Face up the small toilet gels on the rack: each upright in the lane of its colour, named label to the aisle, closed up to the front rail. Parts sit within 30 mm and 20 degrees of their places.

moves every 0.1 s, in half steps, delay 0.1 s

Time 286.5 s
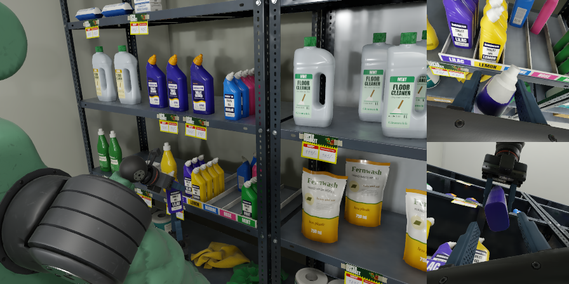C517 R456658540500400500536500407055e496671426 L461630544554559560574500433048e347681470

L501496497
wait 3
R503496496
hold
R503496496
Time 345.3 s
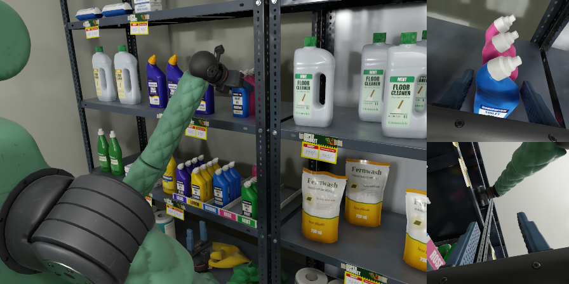C517 R476658523500400500437500422055e511675407 L523545554556544570578500438069e420622501

hold
L495496498500500500460
L496496497500500500460
L497496499500500500460
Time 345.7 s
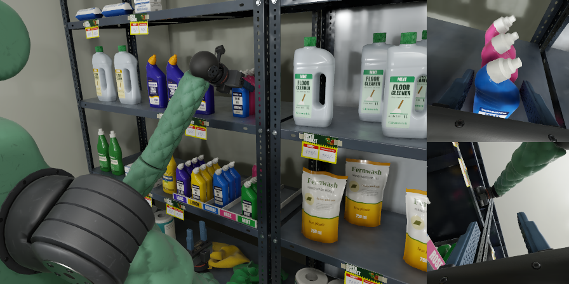C517 R476658523500400500437500422055e511675407 L523545554556544570578500438058e420622501

L497496499500500500490
L494496496500500500490
L484488486500500500490
L473480473
L457478459498500501500e491504505
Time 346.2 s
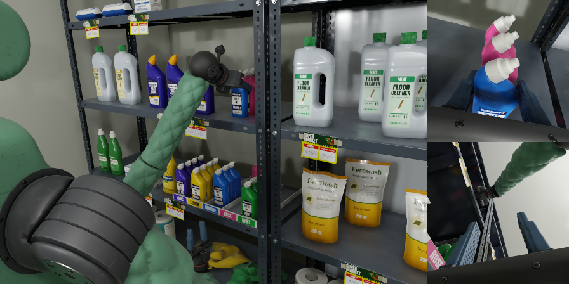C517 R476658523500400500437500422055e511675407 L522545553556544570578501438055e420622501

L444482448496500502500e487510505
L434492441496500502500
L433506442496500502500
L437526451
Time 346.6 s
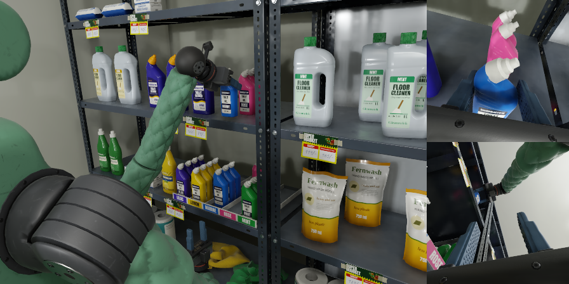C517 R476658523500400500437500422055e511675407 L514542544556545570578500437055e418624502

L440544461
L449562474
L456578484502500499500
L464590496504500498500
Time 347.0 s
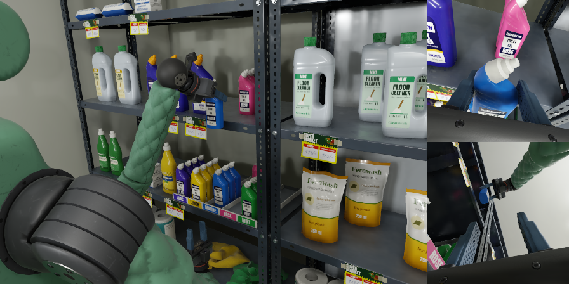C517 R476658523500400500437500422055e511675407 L500551534555547569578500437055e411635499

L469598505504500498500
L475602513503498496500
L480604519503498496500e421574468
L486606525
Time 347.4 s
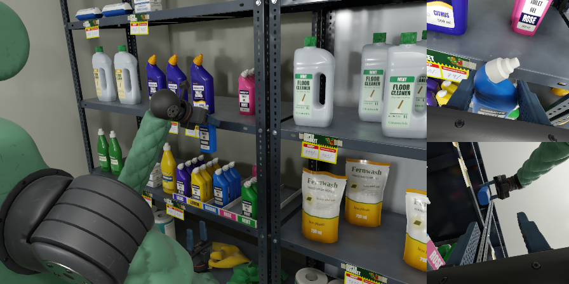C517 R476658523500400500437500422055e511675407 L494569535556544570578500437055e397653492

L489602532502500499500
L497602538502500499500
L501598542504500498500
L506596546
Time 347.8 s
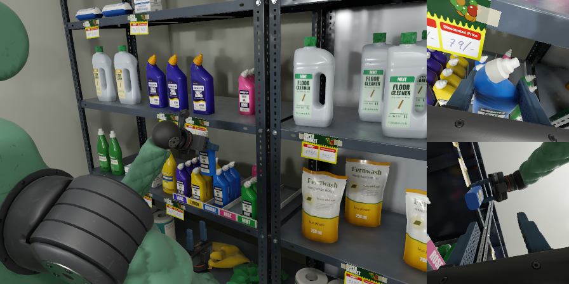C517 R476658523500400500437500422055e511675407 L493595542556542571579500438055e382666485

L507592546
L508582543502502499500
L507570541e469512491
L506556533501500497500e478506496
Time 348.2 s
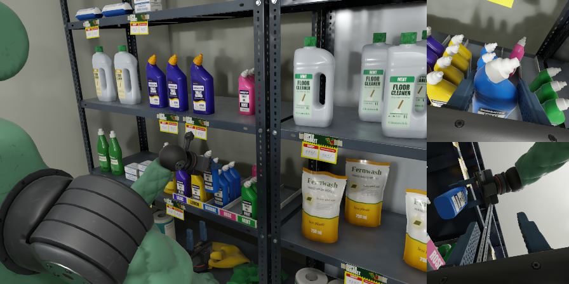C517 R476658523500400500437500422055e511675407 L495615552557541572578501438055e373672480

L504534521
L502516508
hold
hold
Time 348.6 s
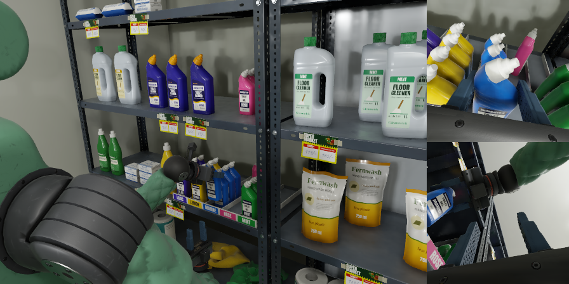C517 R476658523500400500437500422055e511675407 L496624558557540572578500438055e369674478

hold
L499506503
L500518509
L500532513
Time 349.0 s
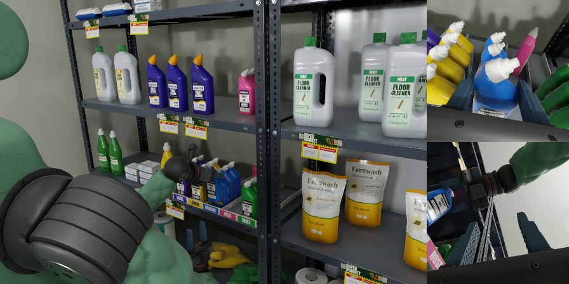C517 R476658523500400500437500422055e511675407 L496625558557540572578500438055e369674478

L499540512499502503500
L499540507496502504500
L500532504495500503500
L499520503496500502500
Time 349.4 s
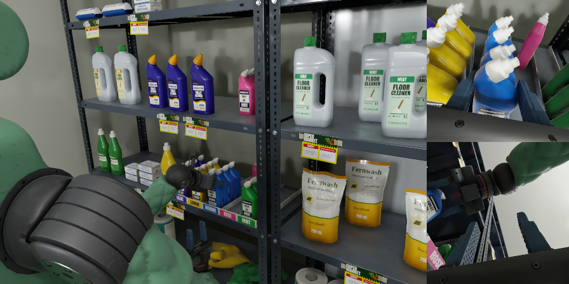C517 R476658523500400500437500422055e511675407 L497634560557542571578500437055e367675477

L498510501498500501514
L497500499500500500500
hold
hold
